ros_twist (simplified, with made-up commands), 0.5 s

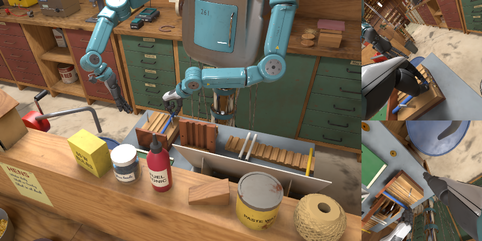R 476 -159 173, -35 89 -29, -6 -33 -94, 30, tips 55 104 74, 27 144 97, 4 153 102. L 386 -34 88, 0 0 -100, -25 97 0, 0, tips 15 -36 124, 16 -58 125, 7 -44 63. Base. Camera 1099 591 835, -59 -49 -64, -59 80 -6

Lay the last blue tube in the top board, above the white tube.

right_twist: {linear: {x: 0.000, y: 0.000, z: 0.000}, angular: {x: 0.00, y: 0.00, z: 0.00}}
right_gripper: {position: 0.030}
right_thumb: {thumb_x: 0.000, thumb_y: 0.000, thumb_z: 0.000}
right_index: {index_x: 0.000, index_y: 0.000, index_z: 0.000}
right_middle: {middle_x: 0.000, middle_y: 0.000, middle_z: 0.000}
left_twist: {linear: {x: 0.000, y: 0.000, z: -0.012}, angular: {x: 0.00, y: 0.00, z: 0.00}}
left_gripper: {position: 0.000}
left_thumb: {thumb_x: -0.002, thumb_y: 0.009, thumb_z: 0.004}
left_index: {index_x: -0.002, index_y: -0.008, index_z: 0.003}
left_middle: {middle_x: 0.000, middle_y: 0.000, middle_z: 0.000}
cmd_vel: {linear: {x: 0.000, y: 0.000}, angular: {z: 0.000}}
